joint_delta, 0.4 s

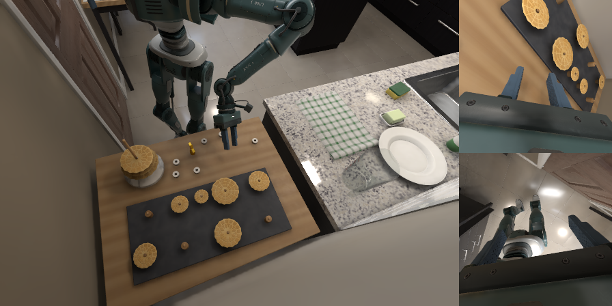R joints -15 134 55 138 -39 78 -110, 234 -169 364, 0 0 -100, 0 -100 0, 110. L joints 24 99 -70 130 9 -60 -21, 333 493 92, 53 46 -71, 84 -25 47, 42. Torso joints 491. Base. Camera 709 637 758, -45 -17 -88, -47 88 7

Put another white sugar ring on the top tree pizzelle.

L469493498454585403418500 B500500500
